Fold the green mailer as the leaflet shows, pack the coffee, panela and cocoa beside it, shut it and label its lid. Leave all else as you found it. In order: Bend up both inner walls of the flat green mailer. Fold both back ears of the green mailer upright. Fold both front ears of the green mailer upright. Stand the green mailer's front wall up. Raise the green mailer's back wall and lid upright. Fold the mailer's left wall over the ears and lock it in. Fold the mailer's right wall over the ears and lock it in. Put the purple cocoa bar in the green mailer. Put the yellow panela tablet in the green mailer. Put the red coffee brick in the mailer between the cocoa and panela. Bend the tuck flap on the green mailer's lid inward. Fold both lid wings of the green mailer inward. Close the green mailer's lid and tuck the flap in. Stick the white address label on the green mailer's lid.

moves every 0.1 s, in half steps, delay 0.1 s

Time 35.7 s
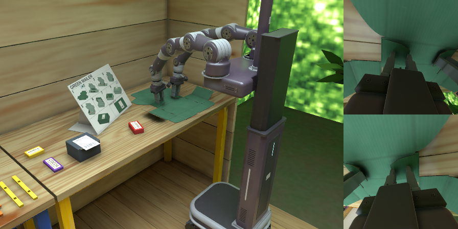C526 R504699730489599488567516572030e551595708 L479699702511599511567484572032e504596655

R565458522504500491521 L481460434493500504520
R582476493501498488500 L509478418490502500500
R593490463497498487527 L540492409486502497526
R597498445495498486500 L557498407485502494500
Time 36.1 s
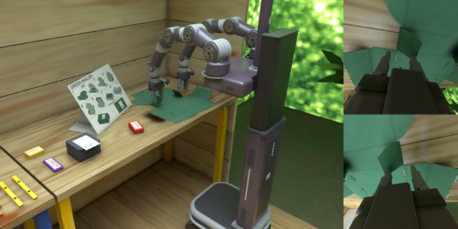C526 R518692731496599490568510573068e554581711 L479692688510599506568489573069e501582651

R597498439493498488514 L565500407488502491514
R595498436491498487500 L567500407488502489500
R595498436490498489500 L567500407488500489500
R595500436490500489500 L569502409490500489500
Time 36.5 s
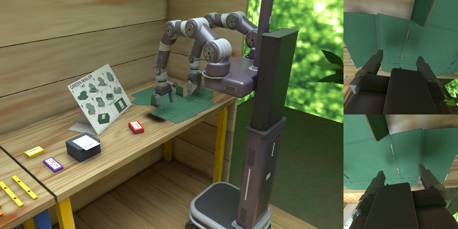C526 R539692719504599485568509573094e558572710 L492692668516599497568491573094e502573648

R593502438490500489500 L568504411490502489500
R586516442492498490500 L563518416490502491500
R574530450494498492500 L552530428493500494500
R544522469 L531524456497500495500
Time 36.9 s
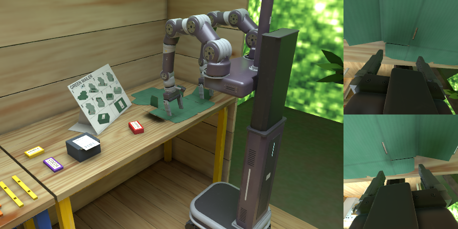C526 R560696706511597478568509573094e562571711 L507696649522597491568491573094e503572644

R517506490499500498500
hold
L502498499
R500500498 L503500497
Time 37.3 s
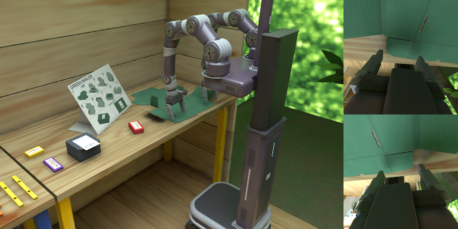C526 R562697705512597477568508573094e563572711 L509697647524597490568491573094e503573644

R501508496 L501508496
R499518494e488518507 L499518494e498510500
R499524496 L501524496e494526507
R499526498 L502526500
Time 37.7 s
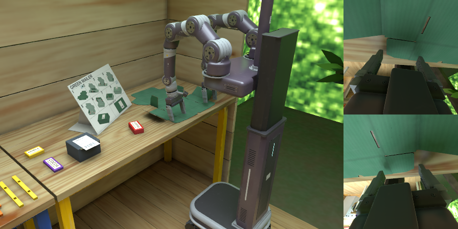C526 R561700704512597477568508573094e561576712 L509701646524597490568491573094e502576644

R492518490 L510518509
R486504482 L517504516
R489500485 L516504512
R494498490 L508500508
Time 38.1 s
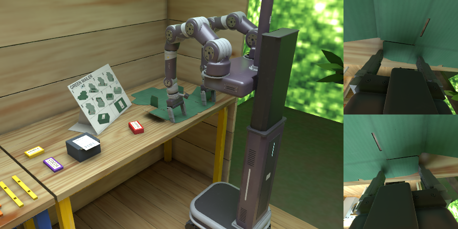C526 R560703702513597479568507573094e559578710 L510703647522597489568493573094e504578646

R492488492 L508490508
R492476492 L508478508
R491468487 L512470511
R489468487 L513468513
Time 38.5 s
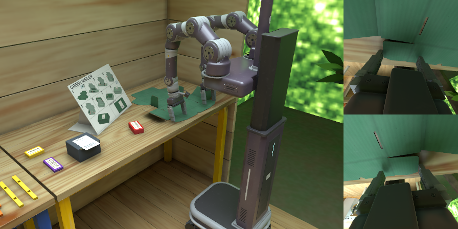C526 R560699702514597480568506573094e559573709 L510699648521597488568494573094e505574647

R485468484 L515468516
R487474485 L515472516
R502492500 L500490500
R517514516 L485514484
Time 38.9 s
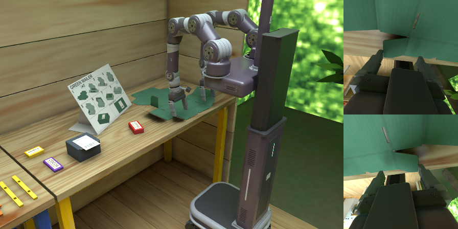C526 R558693700514597480568506573094e558569707 L512694649521597488568494573094e507569647

R518534519 L481534483
R508542508 L492542492
R497528493 L505528503
R488504483 L516504512
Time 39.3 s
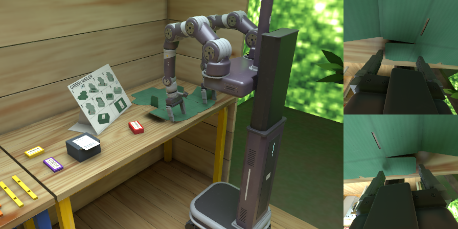C526 R561701703513597477568508573094e561575711 L509701647524597490568491573094e503576645

R484472480 L519472517
R479448475 L524448522
R469446466495500505500 L533444533505500495500
R463454458492500508500 L542454541508500492500
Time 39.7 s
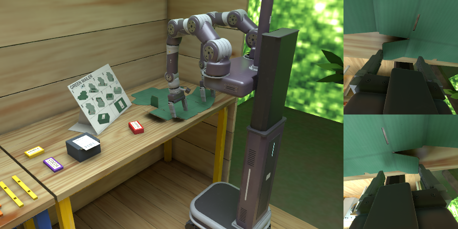C526 R558694699513597479568506573094e558570708 L513694650522597489568493573094e506571647

R457464457489500510500 L543464545508500492500
R457478455490500508496 L542476547508498492496
R464508463492500506500 L536508539508498492500
R472538471494500507460 L528538529508500494460
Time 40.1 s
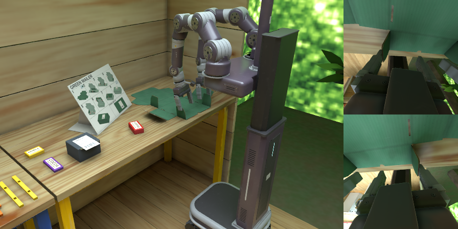C526 R549688690509596474567514573090e556564700 L521688660527596494567486573090e514565649

R483558484497502505460 L519558517505500497460
R492560492498502501471 L508562508502500499471
R499542498 L502544500
R502522499 L500522498
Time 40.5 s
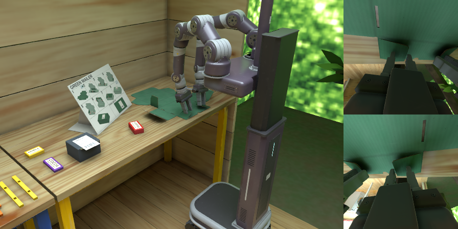C526 R546700687507595471567517572031e553575698 L524701663529596495567483572031e515576652

R504508499
hold
hold
R506500501 L497502495
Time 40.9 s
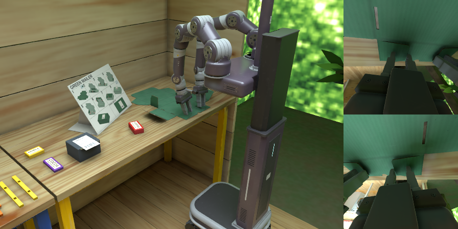C526 R546701687506596471567517572031e552577699 L524701663529596496567483572031e515578652

R516474510502500499500 L489476485498500501500
R527446523505498495503 L475450474495500505504
R535440533506496493500 L464448469496500509500
R543446537508494494520 L455464473497500514522
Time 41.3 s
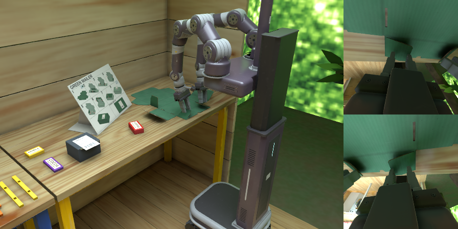C526 R549694691508596474567514573033e554572700 L521695660527596494567486572034e514573651

R536442531510484492500 L446484510501498521500
R524436522510472492511 L445498551503498530520
R513452513505454497500 L456506574504498528500
R506472510499436504505 L470508583503500521515
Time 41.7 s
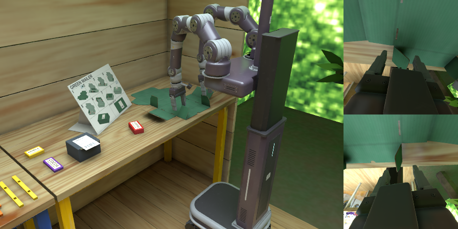C526 R555682697515597482555507583064e557559702 L510692665511599496568496573074e512567651

R503488507494428509500 L493506583505500515500
R501496504493426513500 L514506579504500509503
R500500502490424514500 L524506580505500505500
R498500501490426514500 L525508576505500503500
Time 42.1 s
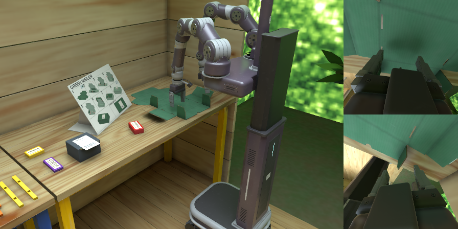C526 R555680699517598486504513599069e558555700 L509695683502600498568501573092e518572659

R497502503490426514500 L520524562
R498502501490424514500 L514542544
R498502501491424512500 L507538522502500500500
R498502501493430513503 L503526507
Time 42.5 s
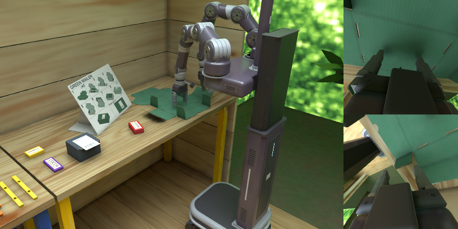C526 R555681700514598488449518584069e558556699 L512701695500600499568500573092e524581664

R498500500496458509500 L500518498
L501516496502500500500
R500498498500498500500 L500510498
hold
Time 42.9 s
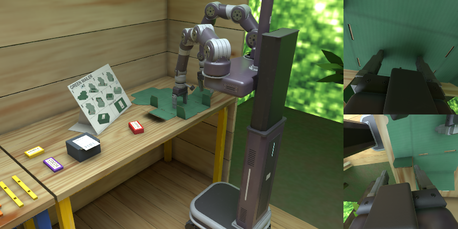C526 R554681700513599489428517567072e559556699 L512704696500600500568500573091e524585664

hold
hold
hold
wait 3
R498522500 L500508498500500502500
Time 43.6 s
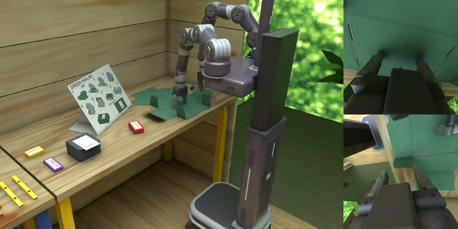C526 R554681700513599489428517567072e559556699 L512704696500600500568500573091e524586664

R496544501
R493542503 L499510498497500503500
R490522508 L499510498495500505503
R484502515 L499512498
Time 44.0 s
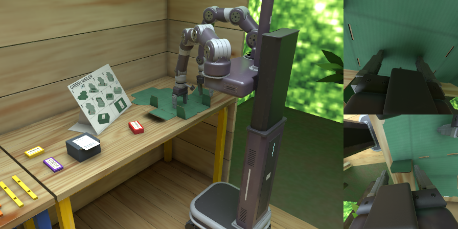C526 R553688700513598488428518567072e556563701 L512704696499600500568501573091e524586664

R478490522501500502500 L499514498495500505500
R473484526503500505500
R470482530505500505500
R465486533505500505500 L499514496
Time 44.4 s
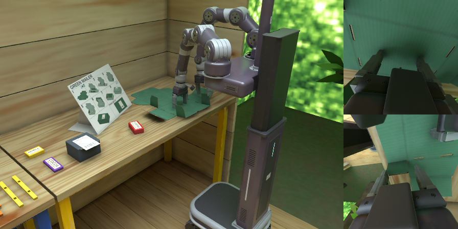C526 R549686704512599489428516567074e557562702 L512704696499600499569502573093e524586664

R463490536507500506500
R460494538508500508500
R460500538508500510500
R460506538510500511500 L499514496497500503500
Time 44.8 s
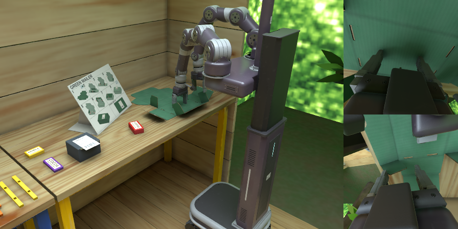C526 R543683710510599492427513568074e557561702 L512704696499600499568502573093e524586664

R463514536510502511500 L499512496498500501500
R465520533508502508500
R470524530508500508500 L499512496498500501500
R473526526508500508500 L499512496500500500500
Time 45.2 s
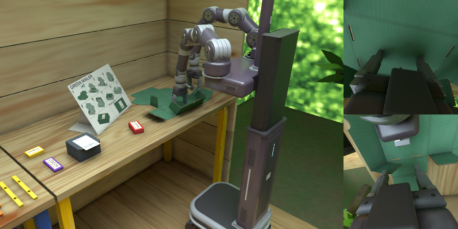C526 R535684717505600496427506568072e556563704 L512704696500600500569500573094e524586664

R476528523506500508500
R484526517
R491522510
R497516503503498503500
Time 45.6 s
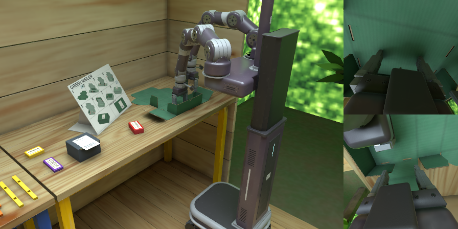C526 R529688723501600499427502569072e555569706 L512704696500600500569500573094e524586664

hold
hold
L504472493
L509432488500498500500
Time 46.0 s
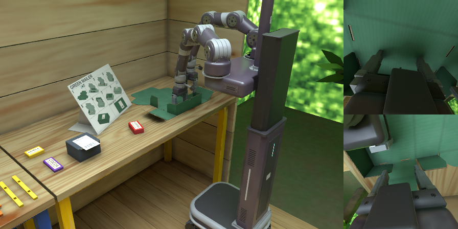C526 R528688723501600499427501568072e555569706 L512704696500600500569500573094e524586664

L513408491
L518406486
L532428471
L548454454
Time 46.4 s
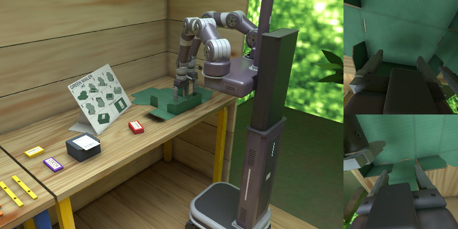C526 R528688723501600499427501568072e555569705 L515688694500600501568500573094e526569662

L556484446
L553508449
L535522467
R503502497 L513524489
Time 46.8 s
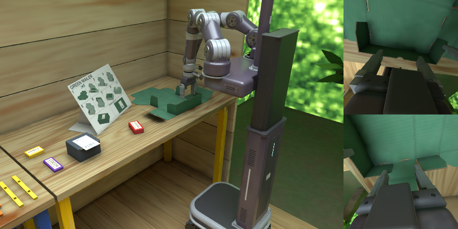C526 R528688723501600499427501568072e555569705 L525683684500600500568500573094e532560660

R500476500 L501516496
R494448507503500503487
R473452526 L499508498500500502500
R452478546503500503486 L499510498497500503500
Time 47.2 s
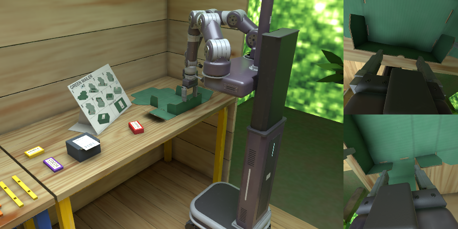C526 R528683724500600500427499568061e556565705 L527686683500600500568500573094e533562660

R439494555505500505500 L498510500495500503500
R439498557505500505488 L498512500495500505500
R439498557505500505500 L499512498495500505500
R439498557507500506489 L499514498494498507500
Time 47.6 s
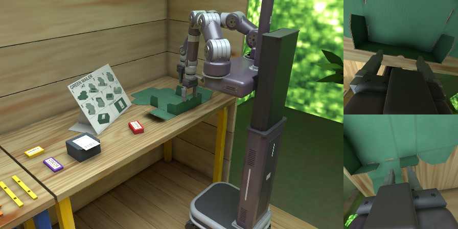C526 R516680735497600503427496568035e554570707 L527686683499600499568501573094e533562661

R439500559507498506500
R444500554505498505500
R465500535503500505500
hold
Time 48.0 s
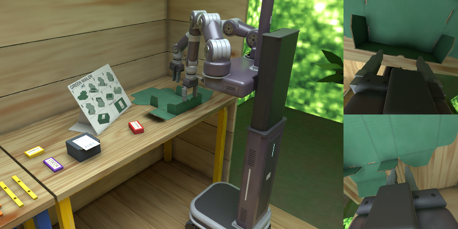C526 R502680748494600507427491567024e552584710 L527686683498600499568502573093e534562661

hold
hold
R500520498
R503538497
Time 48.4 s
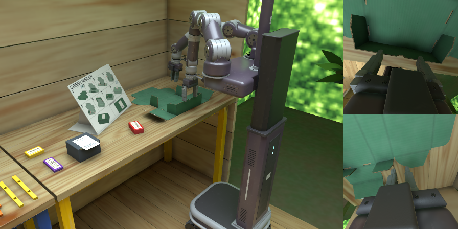C526 R502680748493599507427490568024e552586710 L527686683498600499568502573093e533562661

R508538494
R511522490
R516504483
R522490478499500498500
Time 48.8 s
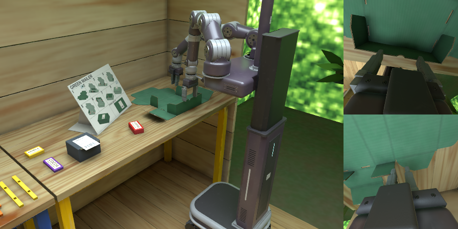C526 R504687747492599507427490568024e552587710 L527686683498600499568502573093e533562661

R529486474495500495500
R532488471494500492500
R535492467494500492500 L499514498493498504500
R537496466492500492500
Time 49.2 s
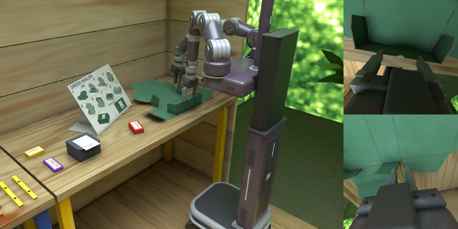C526 R508683743494600506427492568023e553580709 L527686683498600499568502573093e533562661

R540502462490500489500
R540508460488500489500
R540516462488500489500
R539520464491500487500
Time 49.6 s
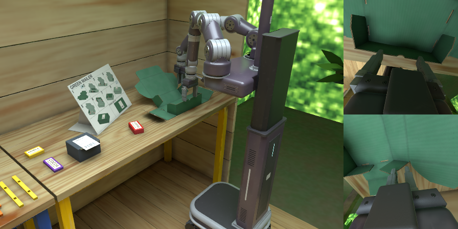C526 R515682735500600499427501568024e554574708 L527686683498600499568502573093e533563661

R537522464492500490500
R535520467
R532516469
R529510472499500498512
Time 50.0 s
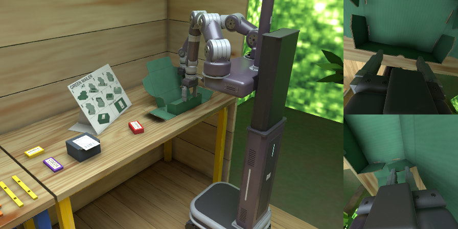C526 R522684729506600495427507568024e554572707 L527686683498600499568502573093e533563661

R529506472
R529506472499500498523
R526502475
R526508477500500500520
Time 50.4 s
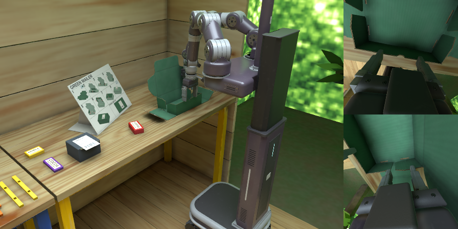C526 R528684724506600495427507568060e555568706 L527686683498600499568502573093e533563661

R521510482501500502500
R518516484503500503509
R513514487505500505500
R511516490503500503500 L495510495495500503496
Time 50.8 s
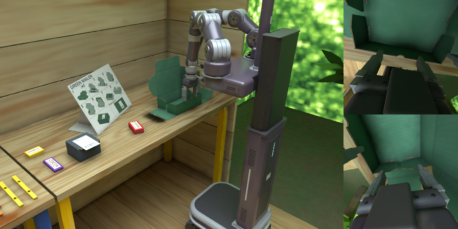C526 R532686719501600499427502568090e556565704 L527686683498600499568502573093e534563661

R506512493502498500500 L475484474498500501500
L450458449502500499476
R503508495499500498500 L425452445512500503500
L410468448519500509476
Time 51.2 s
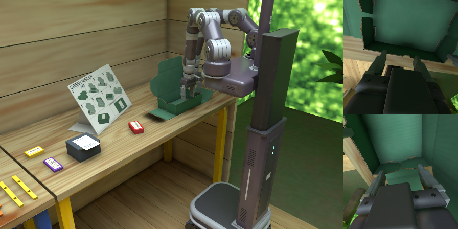C526 R533686719499600501427499568090e556565703 L522682678499600500568500573068e529557657

Re492506506 L415484459518500510500
L425490468516500512500e457492457
L424490472515500516482e461496458
L416492464513498522500e460500460
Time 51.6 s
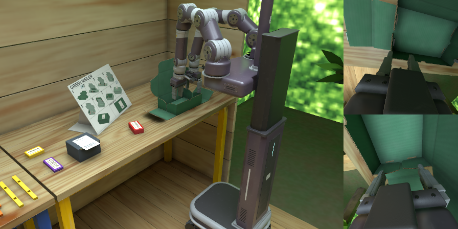C526 R533686719500600501427499568090e556564704 L505678669493599514568495573044e517552648

L410496454510498525491e455504463
L410498448510498525500e450510459
L417502443511498521492e445514454
L421504442512498517500
